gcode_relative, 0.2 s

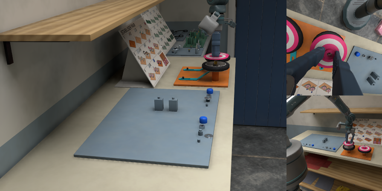R 310 -522 138, 6 12 -99, 34 93 13, 28. Base. Camera 818 1022 536, -10 -93 -34, -99 13 -5

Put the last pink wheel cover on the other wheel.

G91 G1 X0.2 Y0.7 Z-2.1 A0.5 B0.3 C0.0 S0.2
